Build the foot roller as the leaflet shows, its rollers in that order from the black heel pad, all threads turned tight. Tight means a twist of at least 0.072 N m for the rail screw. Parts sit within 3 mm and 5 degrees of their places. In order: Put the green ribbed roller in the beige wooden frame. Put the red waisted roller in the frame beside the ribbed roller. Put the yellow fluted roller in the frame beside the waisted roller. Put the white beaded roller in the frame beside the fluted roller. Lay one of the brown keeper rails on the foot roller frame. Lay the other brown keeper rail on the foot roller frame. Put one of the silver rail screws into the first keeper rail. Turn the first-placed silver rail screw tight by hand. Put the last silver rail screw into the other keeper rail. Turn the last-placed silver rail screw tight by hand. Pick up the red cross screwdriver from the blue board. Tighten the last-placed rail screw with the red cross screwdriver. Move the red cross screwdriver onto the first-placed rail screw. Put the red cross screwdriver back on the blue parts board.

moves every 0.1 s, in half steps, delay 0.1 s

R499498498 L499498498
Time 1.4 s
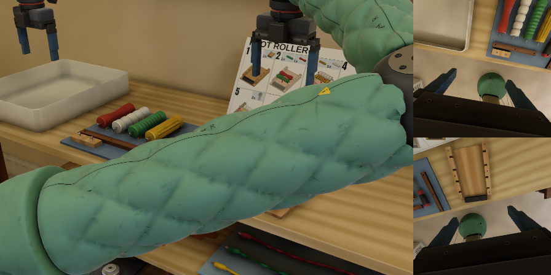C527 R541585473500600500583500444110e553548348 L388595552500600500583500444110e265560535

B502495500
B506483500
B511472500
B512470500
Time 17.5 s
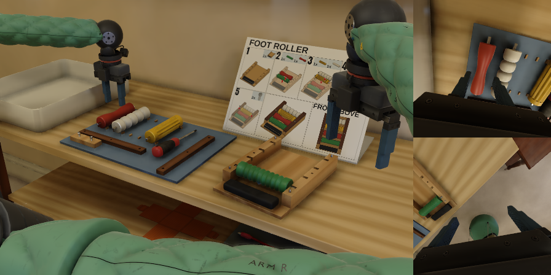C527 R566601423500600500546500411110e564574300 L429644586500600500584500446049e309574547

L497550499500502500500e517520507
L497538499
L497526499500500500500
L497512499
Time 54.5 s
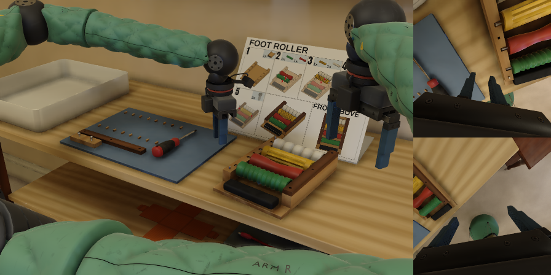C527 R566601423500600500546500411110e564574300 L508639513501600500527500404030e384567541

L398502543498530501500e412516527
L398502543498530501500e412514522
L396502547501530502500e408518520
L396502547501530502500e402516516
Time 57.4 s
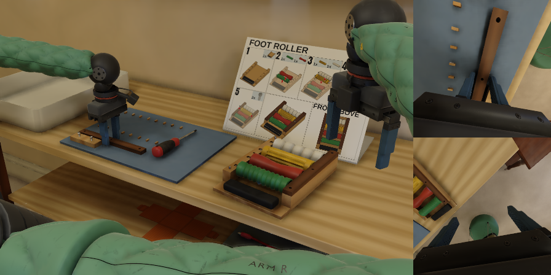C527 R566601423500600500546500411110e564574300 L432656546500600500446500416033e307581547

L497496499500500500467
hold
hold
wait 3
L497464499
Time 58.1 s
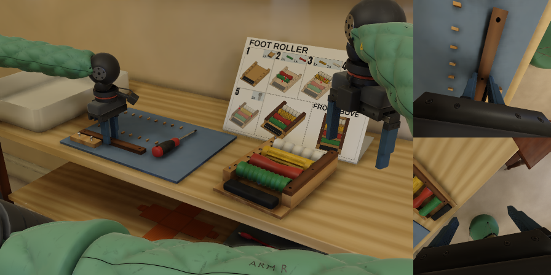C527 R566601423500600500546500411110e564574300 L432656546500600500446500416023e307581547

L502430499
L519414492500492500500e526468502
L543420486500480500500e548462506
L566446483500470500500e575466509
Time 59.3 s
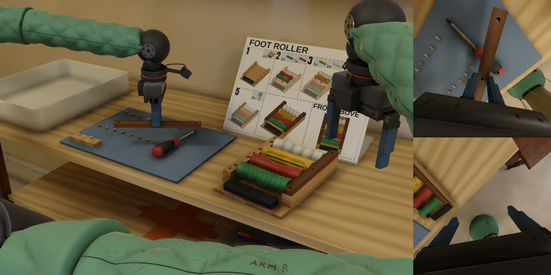C527 R566601423500600500546500411110e564574300 L468639537500600500496500400023e345569549

L586502479501462497500e600502487
L585500477501462497500e596504485
L583498476501464497500e594504481
L583500476500464500500e597508478
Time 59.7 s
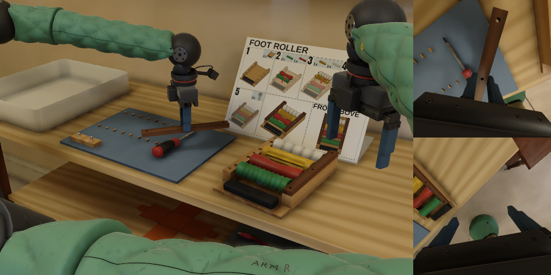C527 R566601423500600500546500411110e564574300 L490640531500600500528500404023e365568546

L582500479500462500500e595508474
L585502477502462499500e599510469
L583502478502464499500e597512466
L583500476501464497500e594512463
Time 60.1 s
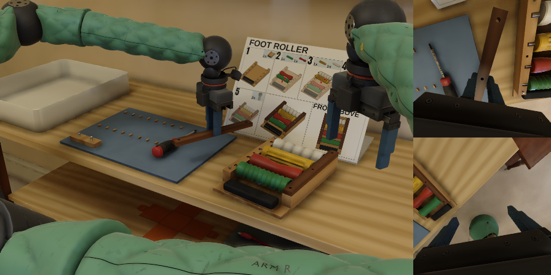C527 R566601423500600500546500411110e564574300 L509641526499600500555500416023e384568541

L581500477501464497500e595516461
L564500484499472498500e577516466
L545500487499480498500
L523496492502488499500
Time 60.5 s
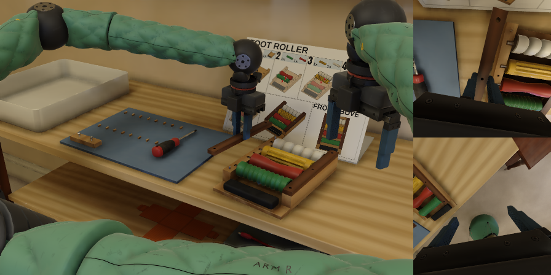C527 R566601423500600500546500411110e564574300 L527642522500600500574500433023e401569533

hold
hold
L496496500499500498500
hold
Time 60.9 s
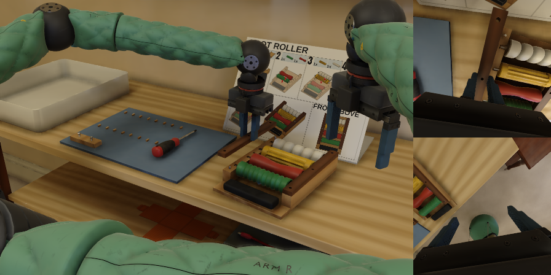C527 R566601423500600500546500411110e564574300 L530642521500600501578501437023e404569532

L501498497
L508504477
L516508457
L513516466
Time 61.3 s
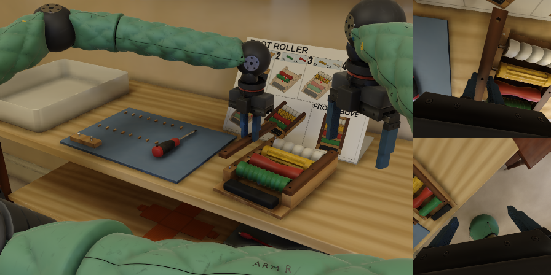C527 R566601423500600500546500411110e564574300 L531642519500600500578500437023e405570531

L505522484
L498520496
L497514499
L496508500
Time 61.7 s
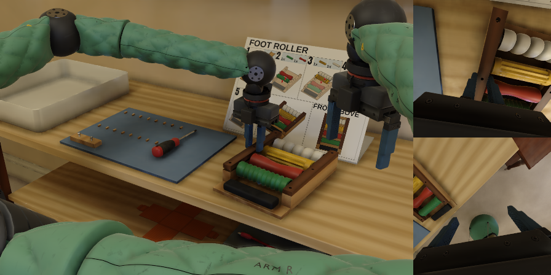C527 R566601423500600500546500411110e564574300 L533647514500600500578500437023e408572530

hold
hold
L497500499500500500510
L497500499500500500507
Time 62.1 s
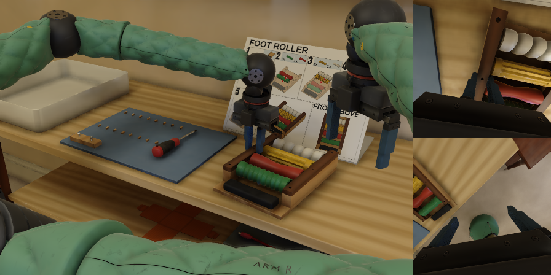C527 R566601423500600500546500411110e564574300 L533648514500600500578500437023e408573530

hold
hold
hold
hold
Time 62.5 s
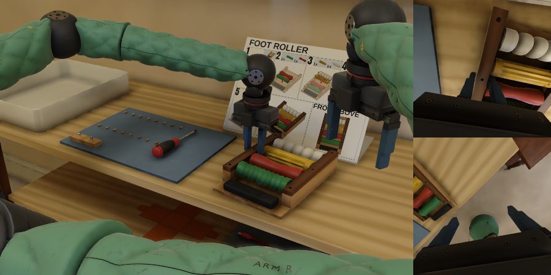C527 R566601423500600500546500411110e564574300 L533648514500600500578500437030e408573530

hold
L497464499e510486490
L492436502
L462440509500492500500
L427466516500486500500
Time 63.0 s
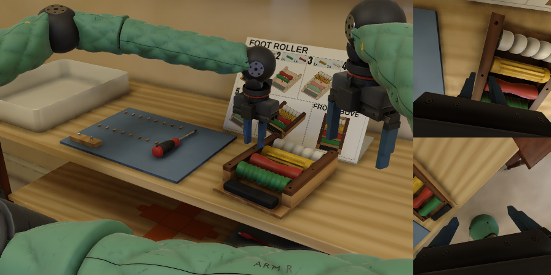C527 R566601423500600500546500411110e564574300 L533642514500600500578500437030e407569530

L404486524500482500500e428488534
L398498525500480500500e423492534
L398502525498478501500e420498534
L400504524498480501500e419500530
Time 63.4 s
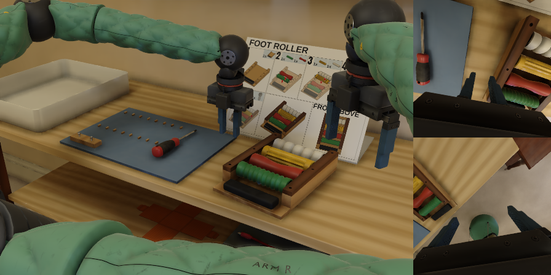C527 R566601423500600500546500411110e564574300 L514638519501600501585500448030e389564538

L396504526500480500500e415500527
L395502524500478500500e413500524
L400502524498480501500e417502519
L400504524498480501500
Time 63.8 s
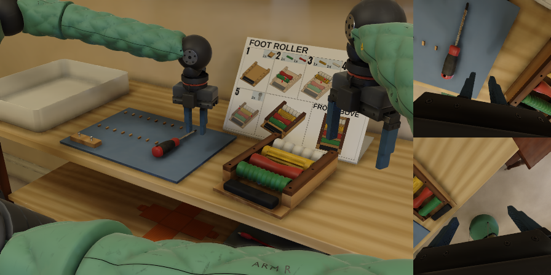C527 R566601423500600500546500411110e564574300 L492639525501600500593499462030e368562544

L396504526501478502500
L398502525501480502500e414504510
L398502525498480501500e412504506
L400502524498480501500e413508503
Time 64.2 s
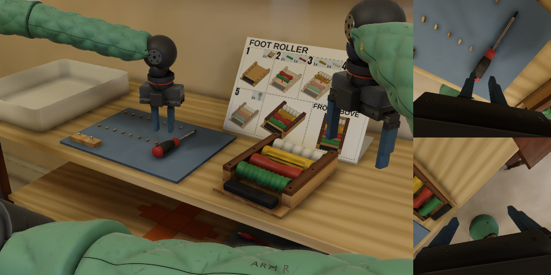C527 R566601423500600500546500411110e564574300 L470641531500600501597500477030e346562547

L400502524500480500500e411512500
L400502524500480500500e410512496
L398504525500480500500e412514493
L398504525498480501500e410516489
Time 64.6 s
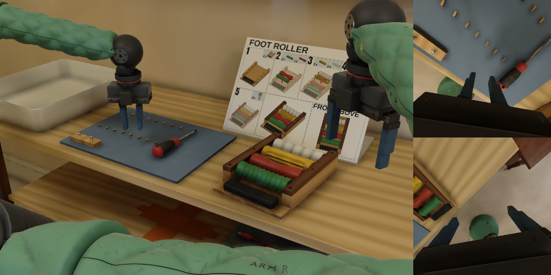C527 R566601423500600500546500411110e564574300 L448641536501600500600499492030e323563547

L400502524498480501500e413518485
L404502524501480502500e416518484
L420502520501484502500e435514485
L444502514500490500500
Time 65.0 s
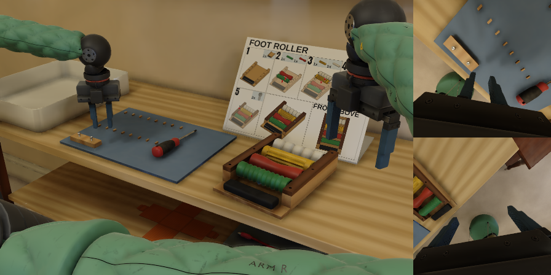C527 R566601423500600500546500411110e564574300 L426643542500600500600500508030e301566543

L470500507500494500500
hold
hold
hold
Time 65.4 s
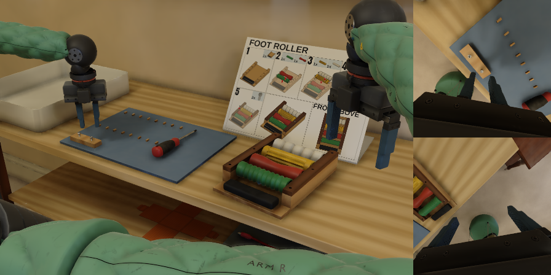C527 R566601423500600500546500411110e564574300 L419643544500600500599499513030e294568541

hold
L496520500500500500494
L496540500
L497544499
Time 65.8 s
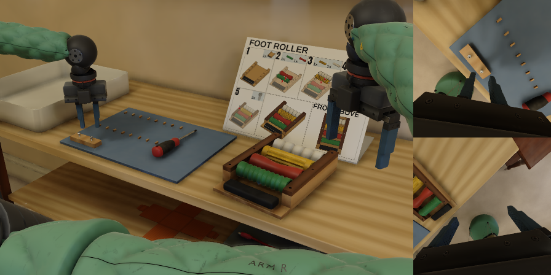C527 R566601423500600500546500411110e564574300 L419645544500600500599500513030e294568541

L497532499
L497516499
hold
hold
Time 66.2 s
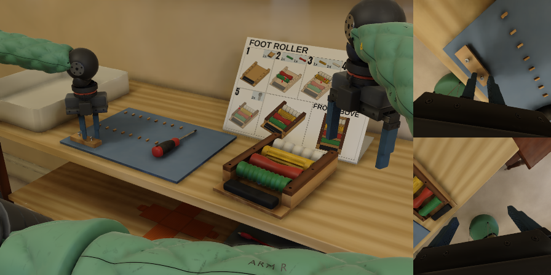C527 R566601423500600500546500411110e564574300 L418652544500600500599500513024e294572542

hold
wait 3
L500500500
hold
L497498499
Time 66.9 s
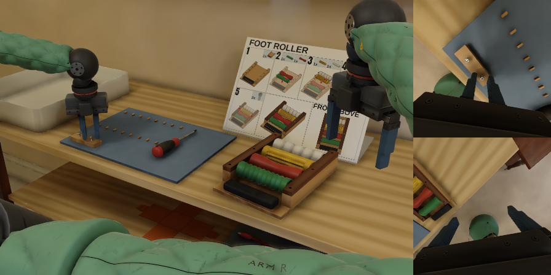C527 R566601423500600500546500411110e564574300 L419653544500600500599500513024e295572542

hold
hold
L497498499500500500476
hold
hold
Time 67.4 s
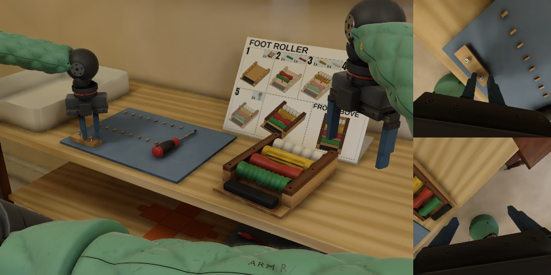C527 R566601423500600500546500411110e564574300 L419653544500600500599500513021e294572542

hold
hold
hold
L497464499e506484499
L504432498e507470496
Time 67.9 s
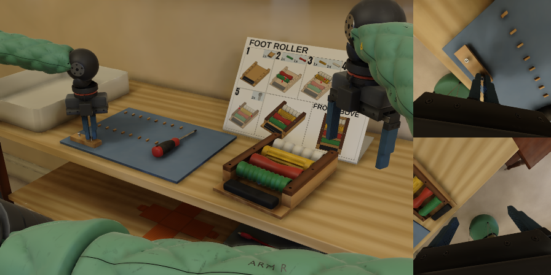C527 R566601423500600500546500411110e564574300 L418652544500600500599500513008e295572542

L527422488500496500500e531466504
L554438478500490500500e566468512
L580462471500486500500e592470519
L592488464500486500500e606478520
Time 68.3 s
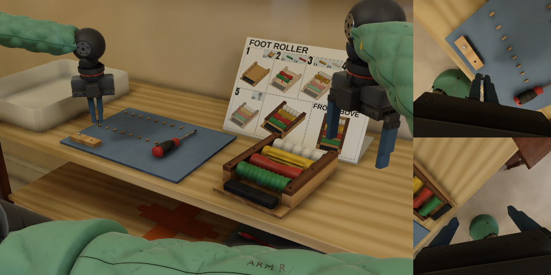C527 R566601423500600500546500411110e564574300 L427637541500600500598500518008e300564542

L599500460500484500500e615484520
L597500461499484498500e612488515
L596498460501484497500e612490510
L596498460501484497500e614490505
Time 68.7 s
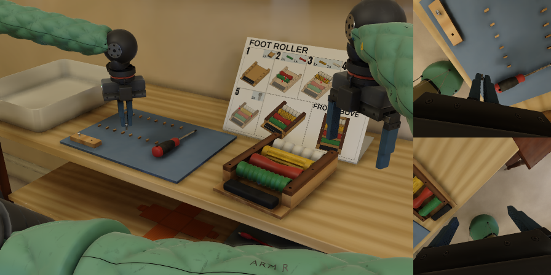C527 R566601423500600500546500411110e564574300 L449638532499600500595501530008e323559546

L601498460499484498500
L599500460500484500500
L596500462502484499500e613500491
L599498460501484497500e615498486
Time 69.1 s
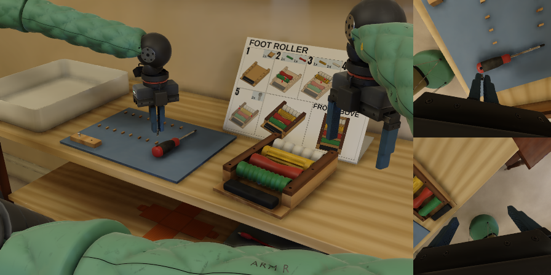C527 R566601423500600500546500411110e564574300 L472638524499600500591501541008e347557546

L600496458499484498500e615502482
L596498460499484498500e613506478
L596500462502484499500e611512474
L597498461502484499500e611514470
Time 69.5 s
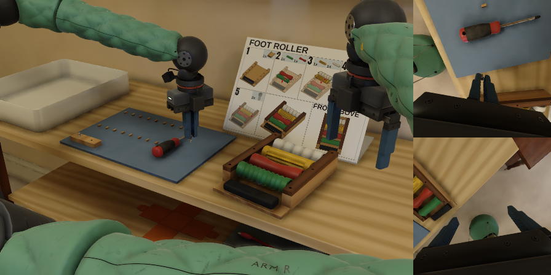C527 R566601423500600500546500411110e564574300 L492638516500600500586501551008e370555542

L597498461501486497500e608512465
L597498461501486497500e608516460
L597498461500484500500e610520455
L597498461500484500500e605520450
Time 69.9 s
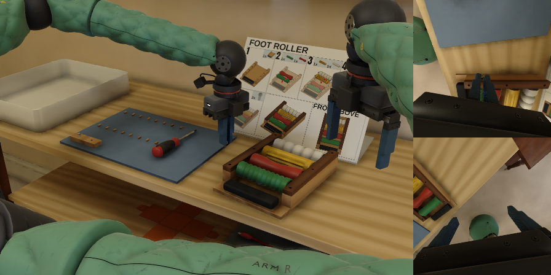C527 R566601423500600500546500411110e564574300 L514638507500600500579500561008e393556534

L599498460501484497500e607522445
L597498461501484497500e600524442
L597498461501484497500e602530436
L598496459501484497500e604536431
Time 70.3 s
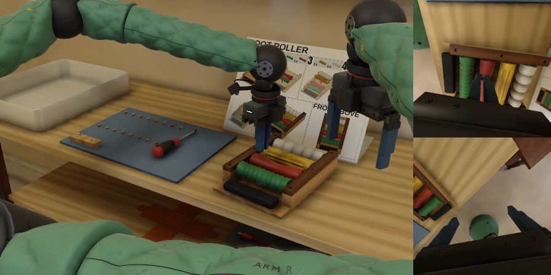C527 R566601423500600500546500411110e564574300 L539639498499600500570501572008e414559523

L594498463502484499500e601540426
L592498464502484499500e599538418
L575498471501488497500e579534428
L554496478501492497500
